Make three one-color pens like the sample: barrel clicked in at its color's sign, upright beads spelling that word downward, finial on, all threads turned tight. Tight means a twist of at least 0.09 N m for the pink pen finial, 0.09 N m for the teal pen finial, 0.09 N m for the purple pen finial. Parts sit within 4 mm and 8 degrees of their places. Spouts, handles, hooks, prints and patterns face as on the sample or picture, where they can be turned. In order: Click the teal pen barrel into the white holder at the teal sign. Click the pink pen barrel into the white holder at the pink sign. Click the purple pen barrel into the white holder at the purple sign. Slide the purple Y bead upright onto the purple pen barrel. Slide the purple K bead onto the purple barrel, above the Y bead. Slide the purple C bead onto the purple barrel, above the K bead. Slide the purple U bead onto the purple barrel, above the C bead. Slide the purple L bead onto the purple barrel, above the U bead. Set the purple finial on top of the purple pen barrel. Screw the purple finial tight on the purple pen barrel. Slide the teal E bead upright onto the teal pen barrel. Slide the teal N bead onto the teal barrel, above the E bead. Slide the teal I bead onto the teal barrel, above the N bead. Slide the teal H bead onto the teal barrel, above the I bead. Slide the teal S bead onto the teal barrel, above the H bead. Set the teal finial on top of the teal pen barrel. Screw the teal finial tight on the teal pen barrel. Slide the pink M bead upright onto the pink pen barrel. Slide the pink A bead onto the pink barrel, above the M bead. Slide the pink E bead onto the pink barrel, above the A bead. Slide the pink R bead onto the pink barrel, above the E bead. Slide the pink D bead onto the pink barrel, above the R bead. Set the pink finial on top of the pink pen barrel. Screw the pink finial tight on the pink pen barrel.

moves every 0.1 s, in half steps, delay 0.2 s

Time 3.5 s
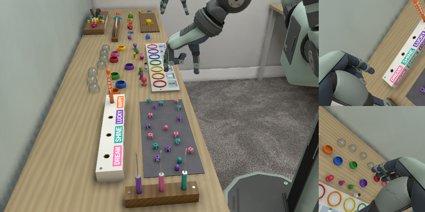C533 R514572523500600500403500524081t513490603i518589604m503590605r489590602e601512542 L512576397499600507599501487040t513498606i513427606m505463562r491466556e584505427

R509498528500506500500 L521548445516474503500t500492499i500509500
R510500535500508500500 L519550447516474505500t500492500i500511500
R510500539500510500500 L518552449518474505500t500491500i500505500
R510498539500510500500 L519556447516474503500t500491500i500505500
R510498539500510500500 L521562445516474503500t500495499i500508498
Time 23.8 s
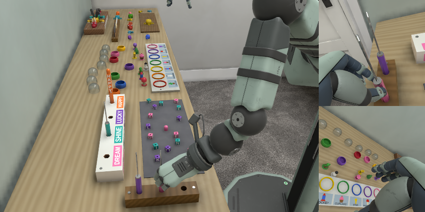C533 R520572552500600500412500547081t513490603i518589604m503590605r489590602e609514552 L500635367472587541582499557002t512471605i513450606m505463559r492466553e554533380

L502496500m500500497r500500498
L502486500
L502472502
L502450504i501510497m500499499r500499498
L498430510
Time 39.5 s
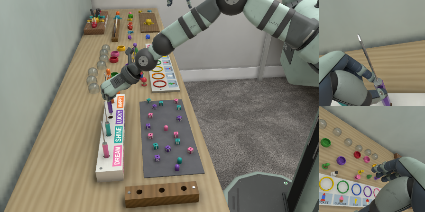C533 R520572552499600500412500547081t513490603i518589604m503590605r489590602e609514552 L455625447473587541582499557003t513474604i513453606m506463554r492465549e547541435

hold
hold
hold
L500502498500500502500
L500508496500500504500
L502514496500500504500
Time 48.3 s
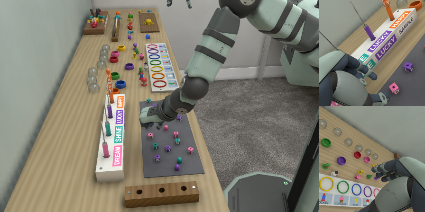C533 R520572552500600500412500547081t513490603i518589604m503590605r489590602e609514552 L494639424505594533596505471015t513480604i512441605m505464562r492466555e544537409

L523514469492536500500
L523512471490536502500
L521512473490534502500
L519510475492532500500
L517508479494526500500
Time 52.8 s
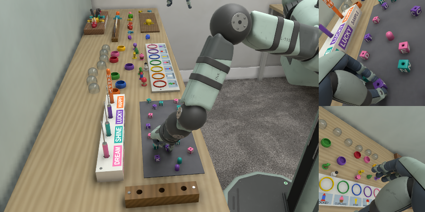C533 R520572552500600500412500547081t513490603i518589604m503590605r489590602e609514552 L505650414518597515568499427004t513473605i513450606m505463556r492466550e539550402

L456426532500476500500
L442426541500466500500
L432424545500462500500
L432424547500462502500e524462551
L432424547500462502500e524470553
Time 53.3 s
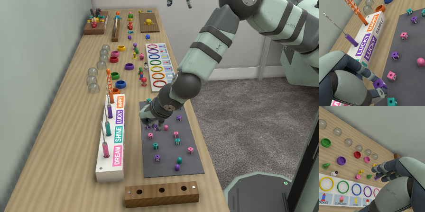C533 R520572552500600500412500547081t513490603i518589604m503590605r489590602e609514552 L494633421515597518581498442004t513473605i513450606m505462554r492465548e544537408

L434424547500462500500
L434428547500462500500
L432432547500460500500
L430444547500460500500
L430460549500462502500
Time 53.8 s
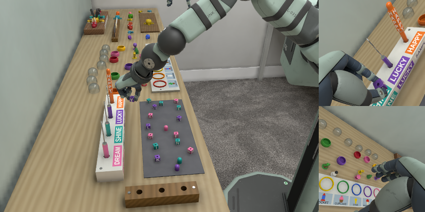C533 R520572552500600500412500547081t513490603i518589604m503590605r489590602e609514552 L475615433508597521596498473004t513473605i513450606m505462554r492465548e551529420

L434482547500464502500
L438496543500466500500
L454504532500474500500
L473504519500484502500
L490500506
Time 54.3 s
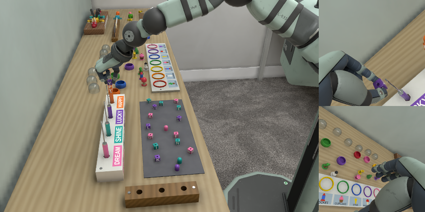C533 R520572552500600500412500547081t513490603i518589604m503590605r489590602e609514552 L457608446501598522600498505004t513473605i513450606m505462554r492465548e549534429

hold
hold
L502500498
hold
L504506498
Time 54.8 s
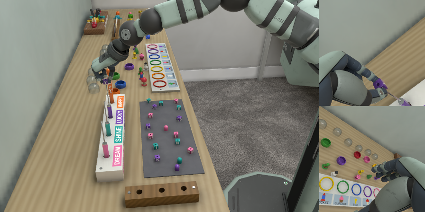C533 R520572552499600500412500547081t513490603i518589604m503590605r489590602e610514552 L454609447499598521600499509004t513473605i513450606m505462554r492465548e547538430

L506512496500498500500
L506518496
L504524498
L502540500
L502556500
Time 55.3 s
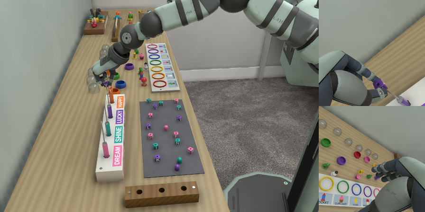C533 R520572552500600500412500547081t513490603i518589604m503590605r489590602e609514552 L455612447499598521599499510004t513473605i513450606m505462554r492465548e547538431

L502566498
L502566498
L504548498
L504530498
L504516498
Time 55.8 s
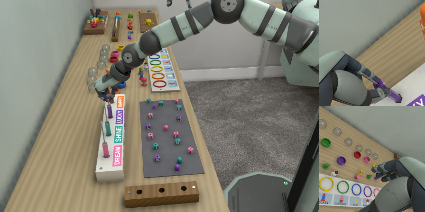C533 R520572552500600500412500547081t513490603i518589604m503590605r489590602e609514552 L455627447499598521599498510004t513473605i513450606m505462554r492465548e544546431

L502508498t500494499i501507498
Lt500498499i500502499
L502502498t500501500i500499500
hold
Lt500501500i500499500
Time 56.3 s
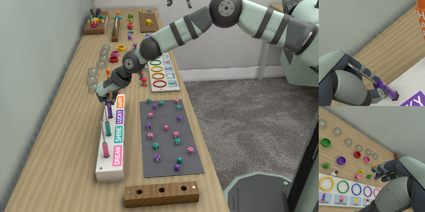C533 R520572552499600500412500547081t513490603i518589604m503590605r489590602e610514552 L455630447499598521599499510005t513474605i513450606m505462554r492465548e543549432

Li500499500
Lt500503500i499497500
Lt500506500i499492500m500500502r500501502
Lt500506500r500501504
Lt500504500m500502504r500501505
Lt500501500m500500503r500501505
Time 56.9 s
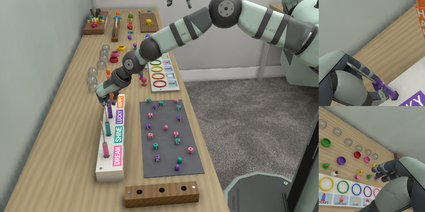C533 R520572552500600500412500547081t513490603i518589604m503590605r489590602e609514552 L455631447499598521599499510013t513479605i512444606m505462555r492465549e543549432

Lm500500502
Lt500499500m500500502r500500502
Lm500500502
Lr500500501
Lm500500502
hold
Lm500500502
hold
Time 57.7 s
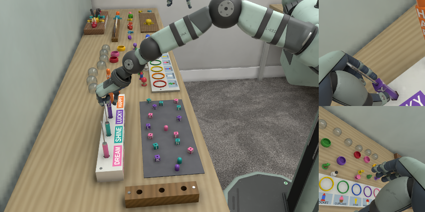C533 R520572552500600500412500547081t513490603i518589604m503590605r489590602e609514552 L455631447499598521599499510016t513480605i512440606m505463561r492467555e543549432

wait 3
L504498498
hold
hold
L502498498
hold
L502492498
L502480498
L502454498
L502426498
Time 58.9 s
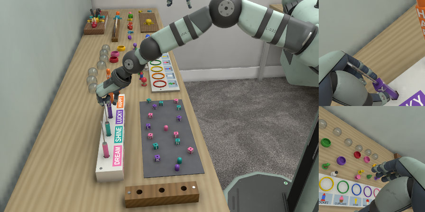C533 R520572552500600500412500547081t513490603i518589604m503590605r489590602e609514552 L455630447499598521599499510016t513480605i512440606m506463562r492467555e543548432

L508410492
L517408485
L534432466500498500500e528448497
L555478440498496498500
L570518425496494498500
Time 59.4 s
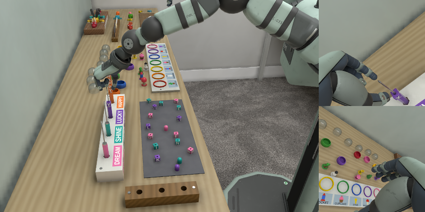C533 R520572552500600500412500547081t513490603i518589604m503590605r489590602e610514552 L456612445499598521599499510016t513480605i512440606m506463562r492467555e548537430

L574536419496492500500
L572546423496492500500
L565558429496494498500
L563566433496494498500
L561572435496494498500
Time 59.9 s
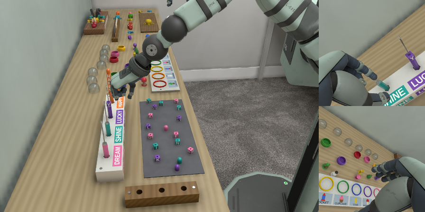C533 R520572552500600500412500547081t513490603i518589604m503590605r489590602e609514552 L473615427498598519599499516016t513480605i512440606m506463562r492467555e555527430

L561572435496492500500
L561570437496492500500
L559568439496494500500
L553562442498494498500
L544552454498494498500
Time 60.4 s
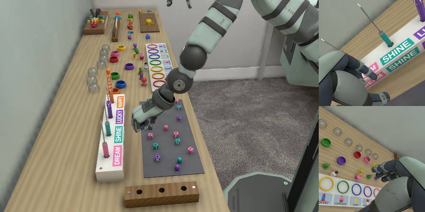C533 R520572552500600500412500547081t513490603i518589604m503590605r489590602e609514552 L489633410498599515597499522016t513480605i512440606m506463562r492467555e551530426

L531536469
L519518483e488518497
Le494510504
hold
hold
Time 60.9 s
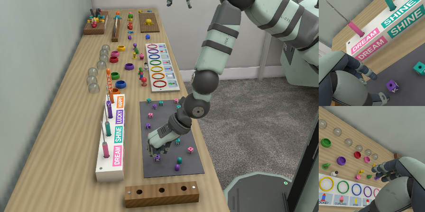C533 R520572552500600500412500547081t513490603i518589604m503590605r489590602e609514552 L498645400498599514597498526016t513480605i512440606m506463562r492467555e546536421

hold
hold
L500506502
L498512506
L496524510498500500500
L496530510
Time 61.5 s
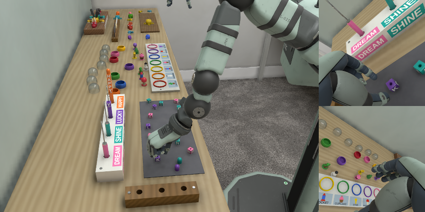C533 R520572552500600500412500547081t513490603i518589604m503590605r489590602e609514552 L498645400498599514597498526016t513480605i512440606m506463562r492467555e546536421

L498526508
L500518504500500502500
L502508502
L502502500
hold
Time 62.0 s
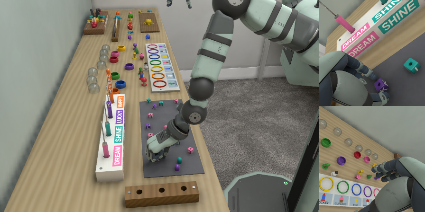C533 R520572552500600500412500547081t513490603i518589604m503590605r489590602e609514552 L497652402498599513597499525016t513480605i512440606m506463562r492467555e543542423

Lt500498500i501505499
Lt500494500i501508500
hold
Lt500495500i500506500m500500501
Lt500495500i501507500
Lt500495500i501507500
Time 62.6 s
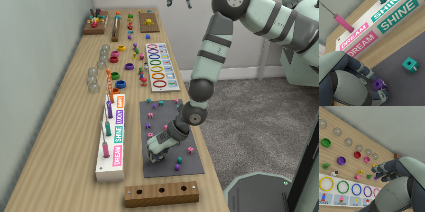C533 R520572552500600500412500547081t513490603i518589604m503590605r489590602e609514552 L497652402498599513597499526008t513476605i513446606m506463562r492467555e543542423

Lt500498499i500504499
Lt501493498i501508497m500500498r500499499
Lt501492497i501508496m500500497r500500497
Lt501489497i502509497
Lm500500497r500500498
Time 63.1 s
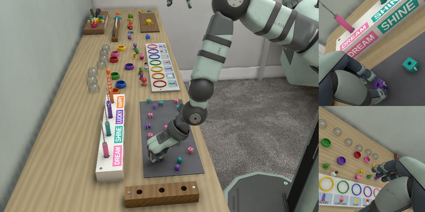C533 R520572552500600500412500547081t513490603i518589604m503590605r489590602e609514552 L497652402498599513597499526005t513474605i513451606m506463562r492466555e543542423

Lt500491498m500500497r500500498
hold
L502496500t501491498i501510497m500500497r500500498
L502486500
L500472502m500500497r500500498
